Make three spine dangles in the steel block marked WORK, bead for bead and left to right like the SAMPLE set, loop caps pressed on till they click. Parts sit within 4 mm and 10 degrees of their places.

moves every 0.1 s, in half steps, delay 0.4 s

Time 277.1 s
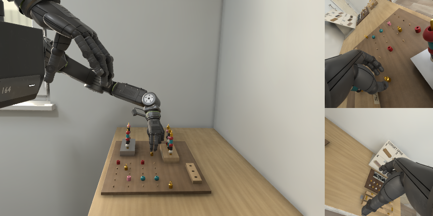C511 R465510354500600500600500491081t513490603i518589604m503590605r489590602l476588586e384486311 L491592500500600500475500597022t513478604i520444605m505443605r491467555l482467550e422531551

L498502500502498498500
Lt500497500i500501500m500503500
Lt500495500i500504500m500505500
L498498500500500500500
Lt500496500i500504500m500505500
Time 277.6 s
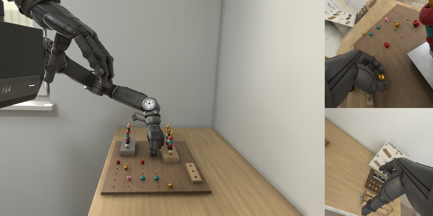C511 R465510354500600500600500491081t513490603i518589604m503590605r489590602l476588586e384486311 L491598500500600500475500597022t513478604i520444605m505443605r491467555l482467550e422534550

Lt500496500i500504500m500505500
Li500504500m500505500
Lt500496500i500504500m500505500
Lt500499500i500504500m500503500
Lt500501500m500500499
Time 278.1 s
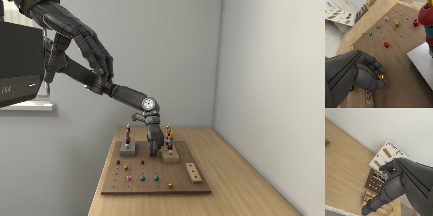C511 R465510354500600500600500491081t513490603i518589604m503590605r489590602l476588586e384486311 L491598500500600500474500597013t513473604i520448605m505448605r491467555l482467550e422533550

Lt500495498i500501499m500502498
Lt500494498r500499498l500499498
Lt500493498r500500498
Lt500495499i499501500m500503500r500500497
Li499502500r500500498l501500498
